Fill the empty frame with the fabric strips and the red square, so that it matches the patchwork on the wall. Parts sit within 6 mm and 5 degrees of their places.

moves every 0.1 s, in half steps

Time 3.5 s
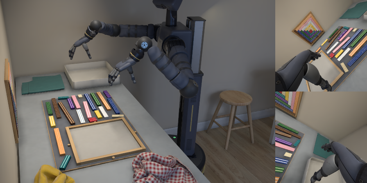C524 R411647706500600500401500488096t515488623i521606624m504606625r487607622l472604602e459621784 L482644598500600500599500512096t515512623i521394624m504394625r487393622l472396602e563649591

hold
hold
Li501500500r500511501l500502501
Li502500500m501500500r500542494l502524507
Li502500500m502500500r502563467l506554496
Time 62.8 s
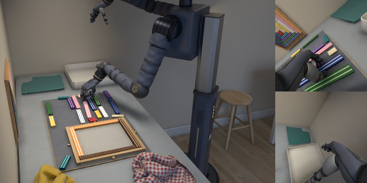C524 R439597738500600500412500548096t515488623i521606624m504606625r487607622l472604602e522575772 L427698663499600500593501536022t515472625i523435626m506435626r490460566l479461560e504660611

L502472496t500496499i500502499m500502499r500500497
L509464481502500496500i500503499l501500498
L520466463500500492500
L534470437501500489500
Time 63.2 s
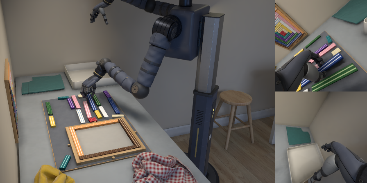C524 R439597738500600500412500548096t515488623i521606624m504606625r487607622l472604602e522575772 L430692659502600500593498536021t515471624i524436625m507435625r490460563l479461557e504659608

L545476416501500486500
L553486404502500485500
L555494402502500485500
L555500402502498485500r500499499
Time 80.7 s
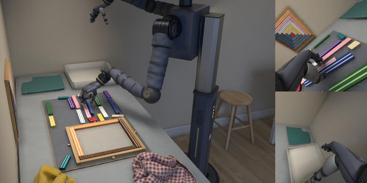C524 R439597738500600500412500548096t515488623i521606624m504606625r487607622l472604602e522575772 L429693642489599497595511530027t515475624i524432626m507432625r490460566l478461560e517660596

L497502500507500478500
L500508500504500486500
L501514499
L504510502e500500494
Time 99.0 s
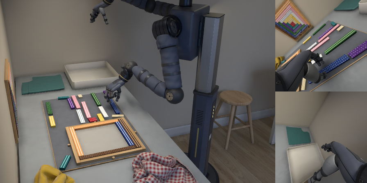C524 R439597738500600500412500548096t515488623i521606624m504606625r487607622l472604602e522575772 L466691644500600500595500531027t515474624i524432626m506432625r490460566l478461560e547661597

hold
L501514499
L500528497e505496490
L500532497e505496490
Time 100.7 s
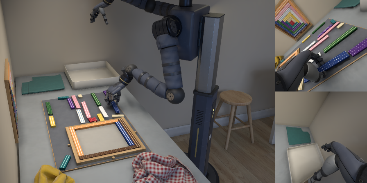C524 R439597738500600500412500548096t515488623i521606624m504606625r487607622l472604602e522575772 L466695643499600499594501533021t515472625i524436625m506435625r490460564l479461558e548660596

L502470463497480503500e499496490
L502472439496470504500e505492482
L501472418494464505500e515490484
L500484408494462505500e523490487
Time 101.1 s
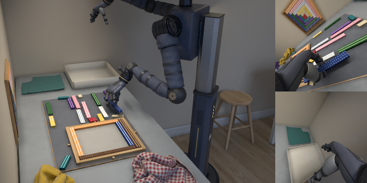C524 R439597738500600500412500548096t515488623i521606624m504606625r487607622l472604602e522575772 L466689628497600496585505553021t515472625i524436625m506435625r490460563l478461557e550659593

L501494405494462505500e521488484
L501500405491462505500e512488478
L501500405491462505500e509490481
L501500405491462505500e508494490
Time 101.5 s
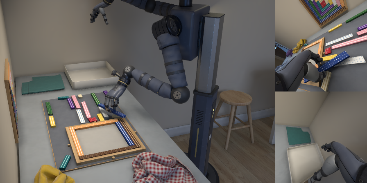C524 R439597738500600500412500548096t515488623i521606624m504606625r487607622l472604602e522575772 L466689608495599490566511574021t515472625i524436625m506435625r490460563l478461557e553656589

L501500405491462502500e506496497
L499498406491462502500e500498500
L499500406491462502500e494500500
L501500405490462501500e489504499
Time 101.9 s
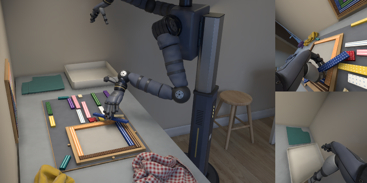C524 R439597738500600500412500548096t515488623i521606624m504606625r487607622l472604602e522575772 L466689587497598483543517589021t515472625i524436625m506435625r490460563l478461557e554656589

L498500405490462501500e485510511
L498500405490462501500t501497499r500499499e480512513
L499500406492462500500e471508504
L501498405490462498500
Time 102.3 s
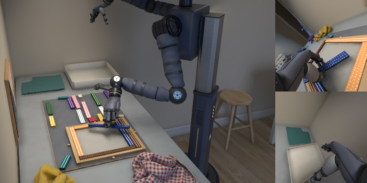C524 R439596738500600500412500548096t515488623i521606624m504606625r487607622l472604602e522575772 L466689567503597477517522596021t515472624i524436625m506435625r490459562l478461557e550658590

L499500406490462498500
L498500405490462498500
L498500405492462497500e449498482
L496500406492462497500e445494477
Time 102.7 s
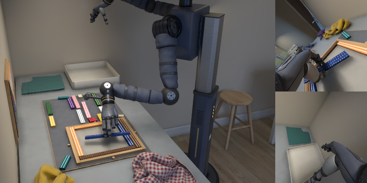C524 R439597738500600500412500548096t515488623i521606624m504606625r487607622l472604602e522575772 L466689546512596473490528595021t515472624i524436625m506436625r490459562l478461557e540658588

L499502412492464497500
L498502429492468497500
L498500450494474497500
L500498476496486498500
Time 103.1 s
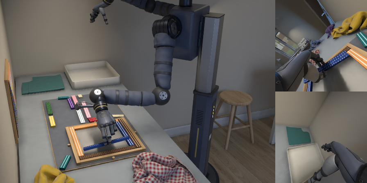C524 R439597738500600500412500548096t515488623i521606624m504606625r487607622l472604602e522575772 L466689532520594472470533590021t515472624i524436625m506436625r490459562l478461557e529657585

hold
L501500501
L501500501500500500500
L500502500
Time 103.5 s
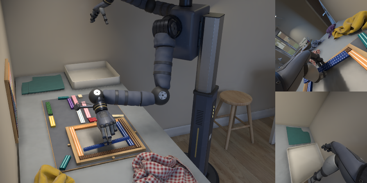C524 R439596738500600500412500548096t515488623i521606624m504606625r487607622l472604602e522575772 L466689532521594472470533589021t515472624i524436625m506436625r490459562l478461557e528657585

L501510501500498500500
L503518503
L503522503
L501518501
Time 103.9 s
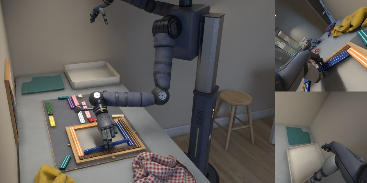C524 R439597738500600500412500548096t515488623i521606624m504606625r487607622l472604602e522575772 L467693533521594472469533589021t515472624i524436625m506436625r490459562l478461557e528657586

L499510499
L494504497
L496504498498500507500
L501506501495500512500
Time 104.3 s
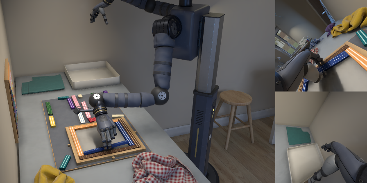C524 R439597738500600500412500548096t515488623i521606624m504606625r487607622l472604602e522575772 L466695532518594471468533589021t515472624i524436625m506436625r490459562l478461557e528658587

L504508502495500512500
L503506500495500510500m500501500
Lt500499500i500501500m500501500
L500498500t500501500i500499500m500499500
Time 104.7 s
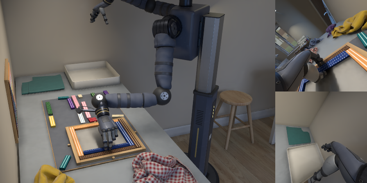C524 R439596738500600500412500548096t515488623i521606624m504606625r487607622l472604602e522575772 L466695532513594469466534588022t515472624i524436626m506435625r490459562l478461557e530658588

Lt500502500i500498500m500498500
Lt500503500i500496500m500496500
Lt500503500i500495500m500496500
Lr500500502l500500501
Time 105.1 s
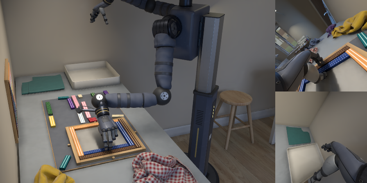C524 R439597738500600500412500548096t515488623i521606624m504606625r487607622l472604602e522575772 L466695532513594469466534588029t515475624i524431625m506431625r490459562l478461557e530658588

Ll500500502
hold
L503500492r500501501
L506500486
L506500486
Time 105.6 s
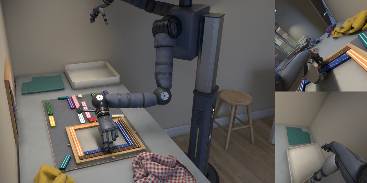C524 R439597738500600500412500548096t515488623i521606624m504606625r487607622l472604602e522575772 L467695531513594469466534588031t515476624i524430625m506431625r490460565l478461559e531658588

hold
L500500500
L498496504
L500480506
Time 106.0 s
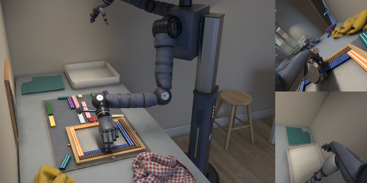C524 R439597738500600500412500548096t515488623i521606624m504606625r487607622l472604602e522575772 L467695530513594469466534588032t515477625i524430625m506431625r490460565l478461559e531658588

L498466507501502501500t500499500i500501500r500500501l501500501e505496490
L495472518503510503500t500496500i499502500m500502500r499500500l501500500e513496491
L488484535504520502500t500499500i500501500m500501500r500500501l500500501
L480492556506530500500t500497500i500502500m500502500r500499500l500500499
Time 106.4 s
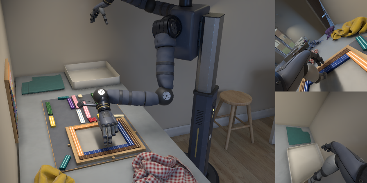C524 R439596738500600500412500548096t515488623i521606624m504606625r487607622l472604602e522575772 L465690535509595470472532591028t515474625i524432625m506432625r490460565l479461559e534658587

L474492572507536502500t500500499i500501500m500501500r500500501l500500501
L470496581507538502500t500500499
L469498582508538500500t500501500e521502505
L469500585510540499500m500499500e515500502
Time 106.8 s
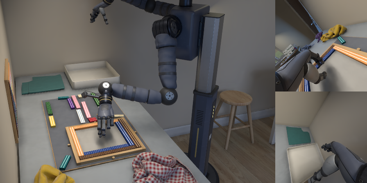C524 R439597738500600500412500548096t515488623i521606624m504606625r487607622l472604602e522575772 L459689551501596473498527596027t515474624i524433625m506433625r490460566l479461560e539658589

L467500583508540500500l500500499e513500502
L467500583508538500500e506500503
L467500583509538498500
L467498583509540498500
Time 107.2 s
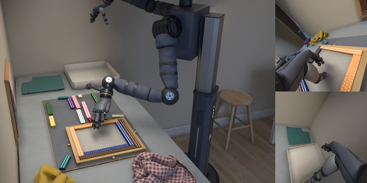C524 R439596738500600500412500548096t515488623i521606624m504606625r487607622l472604602e522575772 L452689569495598479526521594027t515475624i524433625m506432625r490460566l478461559e540659589

L467498583509540498500
L467500583509538498500
L467500583509538498500e480500496
L467500583507538496500
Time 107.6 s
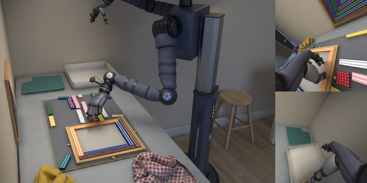C524 R439597738500600500412500548096t515488623i521606624m504606625r487607622l472604602e522575772 L445689588492599487552515584027t515475624i524433625m506432625r490460566l478461559e537659589

L466500585507540496500
L466498585507540493500
L467498583507538493500
L466500582506538495500
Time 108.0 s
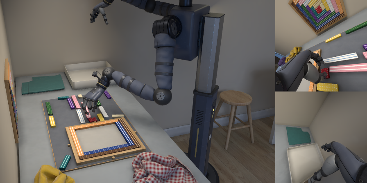C524 R439596738500600500412500548096t515488623i521606624m504606625r487607622l472604602e522575772 L437689606494600494575509566027t515475624i524433625m506432625r490460566l478461559e530659590

L466502582506538495500e456498502
L466504582505540493500
L468508578505538493500
L474510564503534494500
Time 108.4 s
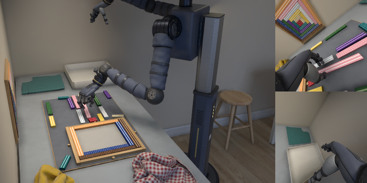C524 R439597738500600500412500548096t515488623i521606624m504606625r487607622l472604602e522575772 L430690623498600498591503542027t515475624i524433625m506432625r490460566l478461559e521659592

L484510544504526496500
L490504522503514497500
hold
L500500500
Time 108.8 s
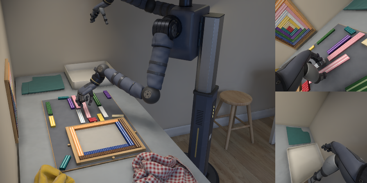C524 R439596738500600500412500548096t515488623i521606624m504606625r487607622l472604602e522575772 L428691630500600499595500531027t515475624i524433625m506432625r490460566l478461559e517659593

hold
L501502499
L503514500501500501500
L506526500
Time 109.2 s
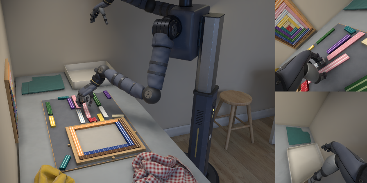C524 R439597738500600500412500548096t515488623i521606624m504606625r487607622l472604602e522575772 L428693630500600500595500531027t515475624i524433625m506432625r490460566l478461559e518659593

L504532499
L501528499
L500520500
L499510501
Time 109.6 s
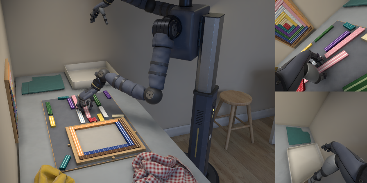C524 R439597738500600500412500548096t515488623i521606624m504606625r487607622l472604602e522575772 L429698629499600500595501531027t515475624i524433625m506433625r490460566l478461559e520660593

hold
hold
L500504500t500496500i500505500m500503501
Lt500495500m500504501
Li500506500m500504500
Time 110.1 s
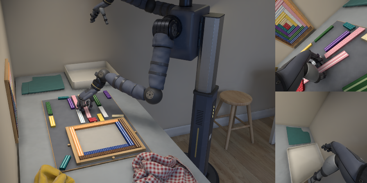C524 R439597738500600500412500548096t515488623i521606624m504606625r487607622l472604602e522575772 L428698630499600500595501531022t515472624i524436626m506435625r490460566l478461559e520660593

Lt500499500i500501500m500501500
L501500501t500497499i500502499m500501499r500500499
L503488500r500499498l501500498
L502474496r500500497
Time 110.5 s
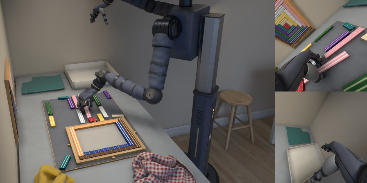C524 R439597738500600500412500548096t515488623i521606624m504606625r487607622l472604602e522576772 L429697630500600500595500531021t515472624i524437625m506436625r490460565l478461559e520660593

L501464477r500500498
L504464456
L508470428e516474446
L510476407
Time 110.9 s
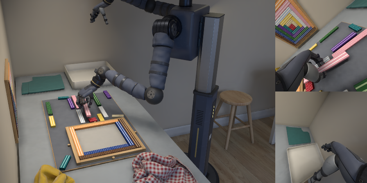C524 R439597738500600500412500548096t515488623i521606624m504606625r487607622l472604602e522575772 L429690621500600500595500531021t515472624i524437625m506436625r490460563l479461557e521657586

L511484396
L511494390
L511498390497500506500
L513500392492500510500
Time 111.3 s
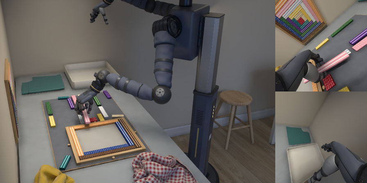C524 R439597738500600500412500548096t515488623i521606624m504606625r487607622l472604602e522575772 L432689598498600500595502531021t515472624i524437625m506436625r490460563l479461557e530649573

L514500393489498515500
L515500392488498516500
L515502392486498518500
L514500393486498518500e553476481
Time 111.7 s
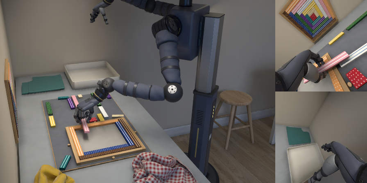C524 R439596738500600500412500548096t515488623i521606624m504606625r487607622l472604602e522575772 L434688574487599491594515531021t515472624i524437625m506436625r490460563l479461557e542644567

L514502396486498518500e547478487
L513504402488498519500e540484494
L512504421488498516500
L509502444489498512500
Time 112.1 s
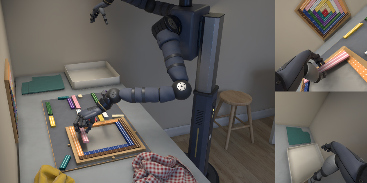C524 R439597738500600500412500548096t515488623i521606624m504606625r487607622l472604602e522575772 L436689554475595482591530530021t515472624i524437625m506436625r490460563l479461557e551640565

L504500472494498508500
L502500490
hold
hold
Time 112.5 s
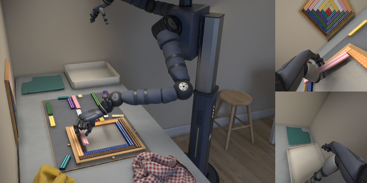C524 R439597738500600500412500548096t515488623i521606624m504606625r487607622l472604602e522575772 L437689550472594480589534530021t515472624i524437625m506436625r490460563l479461557e552641566

Lt502497500r500499499l500499499
hold
L500500503
hold
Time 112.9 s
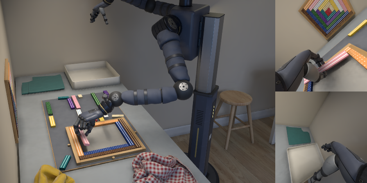C524 R439596738500600500412500548096t515488623i521606624m504606625r487607622l472604602e522575772 L437689550472594480589534530021t516472625i524436625m506436625r490459563l479460556e552641567

hold
Lt500496499i499502500
hold
hold
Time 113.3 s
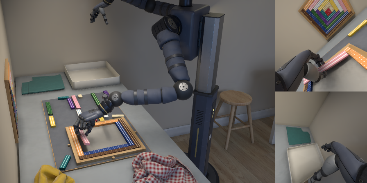C524 R439597738500600500412500548096t515488623i521606624m504606625r487607622l472604602e522575772 L437689550472594480589534530021t516472625i524436626m506436625r490459563l479460556e552641567

L499508501500502500500
L497516500
L499520499499502499500
L500520500
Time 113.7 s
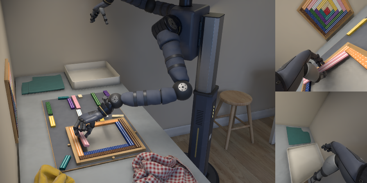C524 R439597738500600500412500548096t515488623i521606624m504606625r487607622l472604602e522575772 L436692550472594480590533529021t516472625i524436626m506436625r490459563l479460556e551641567

L498512504
L500506506503500500500t499497499
L500504503507500502500
L501506499511500503500
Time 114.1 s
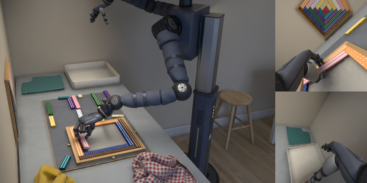C524 R439597738500600500412500548096t515488623i521606624m504606625r487607622l472604602e522575772 L436694551471594482590533529021t515472624i523436626m506436625r490459563l479460556e551642568

L501508499512500505500
L501506499510500505500t500498499i500502499
L501502499506500503500t500499500i500501500m500501500
L500496500t500501500i500499500m500499500
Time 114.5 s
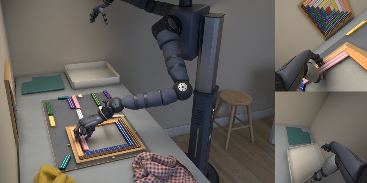C524 R439597738500600500412500548096t515488623i521606624m504606625r487607622l472604602e522575772 L436695550469594488589533532022t515473624i524436626m506436625r490459563l479460556e551641567

Lt500502500i500497500m500497500
Lt500503500i500496500m500496500
Lt500503500i500494500m500496500r500500501l500500501
Li500496500m500497500r500500502
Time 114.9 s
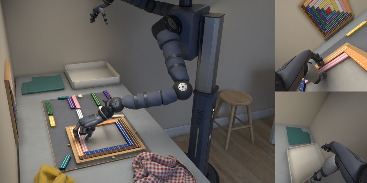C524 R439597738500600500412500548096t515488623i521606624m504606625r487607622l472604602e522575772 L436695550469594488589533532029t514475624i524432626m506432625r490459563l479460557e551641567

Ll500500502
L500500500r500500502
L493500498
L488500495r500501501l500501501
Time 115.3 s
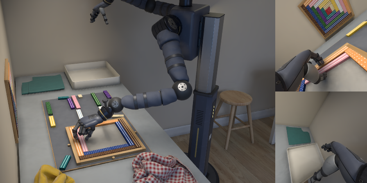C524 R439596738500600500412500548096t515488623i521606624m504606625r487607622l472604602e522575772 L435695550469594488589534532031t514476624i524430626m506430625r490459565l478460559e551641566

L488500495
L492500497
L500498500
L507494502t501499500
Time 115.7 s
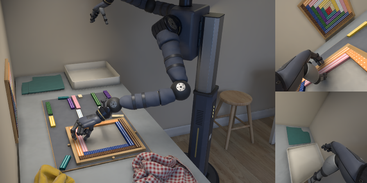C524 R439597738500600500412500548096t515488623i521606624m504606625r487607622l472604602e522575772 L434695550469594488589533532032t514477624i524430626m506430625r490460566l478461559e549641566

L507480502i500501500
L504468504i500502500
L496470522502500496500t500497500i500503500m500501500r500500499l501500499
L489484545505500493500t500498500i500502500m500502500r500500501l501500500
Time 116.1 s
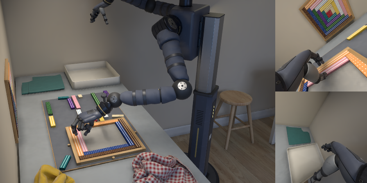C524 R439596738500600500412500548096t515488623i521606624m504606625r487607622l472604602e522575772 L434689553470595489589532532028t515475624i524432626m506431625r490460565l479461559e550639565

L479492573503500492500t500497500i500502500r500500499
L474492594503500489500t499500500i500500499r500500501l500500501e462528518
L472494606505500488500t500501500e452530522
L472496609505500488500t500501500i500499500e446534530
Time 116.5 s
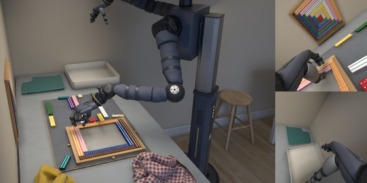C524 R439597738500600500412500548096t515488623i521606624m504606625r487607622l472604602e522575772 L429688573478597492591523533027t515474624i524433625m506432625r490460566l479461560e543645568

L472498612505500488500e441536537
L472500612505500488500e437534541
L470500610503500489500e434532546
L470498610503498489500e431530552
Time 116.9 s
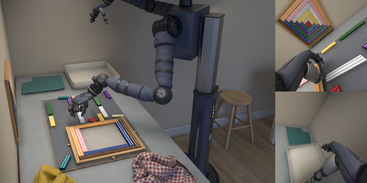C524 R439596738500600500412500548096t515488623i521606624m504606625r487607622l472604602e522575772 L423688597486599495593515534027t515474624i524432625m506432625r490460566l479461560e530652577

L470498610505498488500
L470500610506500489500
L470500610506500489500
L472500612505500488500
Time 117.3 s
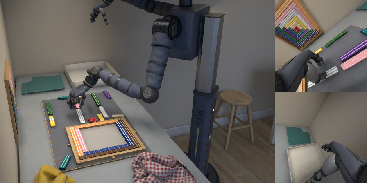C524 R439597738500600500412500548096t515488623i521606624m504606625r487607622l472604602e522575772 L417688621495600498593505535027t515474624i524432625m506432625r490460566l479461560e515658591

L473498611503500489500
L473500611503500492500
L472504609
L475508604
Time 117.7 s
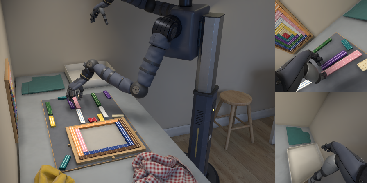C524 R439597738500600500412500548096t515488623i521606624m504606625r487607622l472604602e522575772 L412689644500600500594500535027t515474624i524432625m506432625r490460566l479461560e503659609

L480510583
L487510557
L494506529
hold
